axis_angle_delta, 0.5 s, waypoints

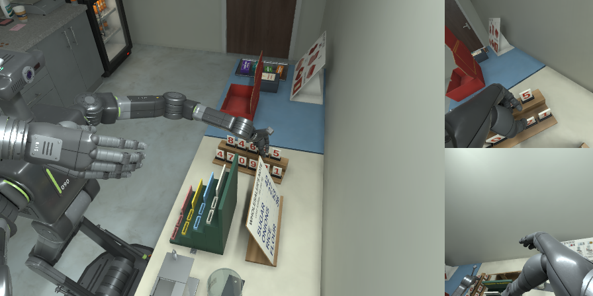R 410 -153 730, 20 78 -60, 97 -23 3, 96, tips 15 -12 123, 21 106 124, 4 106 125, -13 107 122, -28 104 102. L 625 471 145, 31 -11 -94, -17 -98 6, 8, tips 15 -30 125, 16 -62 126, 6 -44 75, -10 -40 66, -22 -39 59. Base. Camera 710 -496 1106, -20 69 -70, 96 27 -1

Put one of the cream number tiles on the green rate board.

right position: 0.0 0.0 0.0; rotation: 0.55 -0.83 0.12 0.1
left position: 0.2 0.1 -1.9; rotation: 0.52 -0.37 -0.77 0.1; gripper: 0.8; thumb: 0.0 0.0 0.0; index: 0.0 -0.1 0.0; middle: 0.0 0.0 0.0; ring: 0.0 0.0 0.0; little: 0.0 0.0 0.0
